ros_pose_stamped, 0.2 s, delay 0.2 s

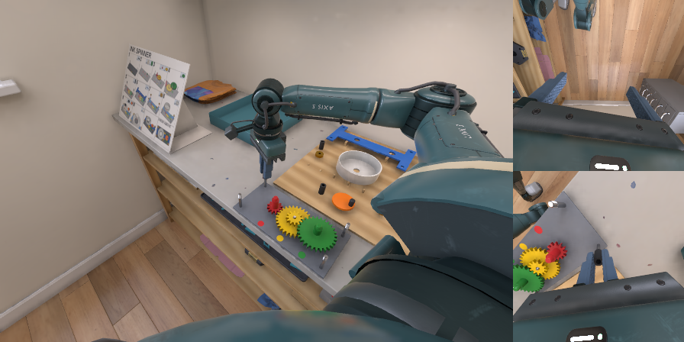R 432 -324 66, 1 0 -100, 97 -24 1, 14. L 290 269 150, 0 0 -100, 0 100 0, 110. Base. Head -36 42. Camera 97 -49 458, 60 -44 -67, -59 -81 0
right_pose: {position: {x: 0.4325, y: -0.3243, z: 0.0663}, orientation: {x: 0.787, y: 0.617, z: 0.001, w: 0.003}}
right_gripper: {position: 0.0138}
left_pose: {position: {x: 0.2896, y: 0.2687, z: 0.1503}, orientation: {x: 0.000, y: 1.000, z: 0.000, w: 0.000}}
left_gripper: {position: 0.1100}
base: {forward: 0.0000, left: 0.0000, turn_left: 0.000}
head: {pan: -0.629, tilt: 0.730}

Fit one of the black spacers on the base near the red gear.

right_pose: {position: {x: 0.4325, y: -0.3244, z: 0.0604}, orientation: {x: 0.787, y: 0.617, z: 0.001, w: 0.001}}
right_gripper: {position: 0.0001}
left_pose: {position: {x: 0.2895, y: 0.2688, z: 0.1502}, orientation: {x: 0.000, y: 1.000, z: 0.000, w: 0.000}}
base: {forward: -0.0002, left: 0.0000, turn_left: 0.000}
